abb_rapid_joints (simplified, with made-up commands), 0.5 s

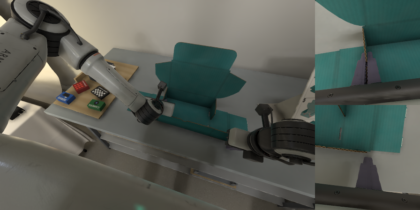R joints 97 53 -116 136 -120 72 92, 376 -200 26, 29 -1 -96, -5 -100 -1, 0. L joints 99 21 -133 118 -155 69 125, 521 103 21, 75 -2 -66, -3 -100 0, 3. Torso joints 347. Base. Head 17 52. Camera 140 22 489, 59 18 -79, 29 -96 0
T_ROB_R: MoveAbsJ [96.5,53.2,-116.1,135.8,-120.4,72.1,91.7], v10, fine, tool0;
T_ROB_R: g_MoveTo 0.0;
T_ROB_L: MoveAbsJ [99.2,21.2,-133.4,118.2,-155.2,69.2,124.8], v10, fine, tool0;
T_ROB_L: g_MoveTo 2.6;
Set_torso [347.0];
Set_base [0.0,0.0,0.0];
Set_head [17.1,52.0];

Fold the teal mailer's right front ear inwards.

T_ROB_R: MoveAbsJ [96.3,49.0,-111.3,118.2,-101.2,61.9,74.7], v150, fine, tool0;
T_ROB_L: MoveAbsJ [98.3,20.9,-133.8,117.5,-156.3,69.8,125.7], v20, fine, tool0;
T_ROB_L: g_MoveTo 0.0;
Set_torso [344.6];
Set_head [17.0,52.0];
